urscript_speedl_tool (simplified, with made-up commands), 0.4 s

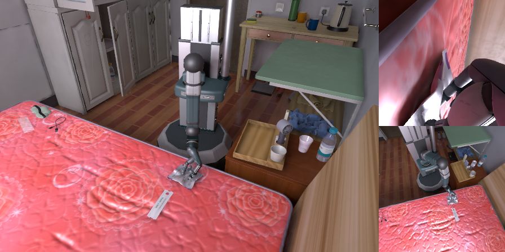R -7 933 908, -56 61 -56, 70 -1 -71, 14, tips 14 24 124, 15 64 126, 6 43 74. Base. Camera 906, 0 57 82, 100 -1 0

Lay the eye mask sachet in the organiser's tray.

speedl(in_tool([0.000, 0.000, 0.000, 0.00, 0.00, 0.00]), a=5)
rq_move(230)
set_thumb([0.000, 0.000, 0.000])
set_index([0.000, -0.011, -0.001])
set_middle([0.000, 0.000, 0.000])
set_base([0.000, 0.000, 0.000])
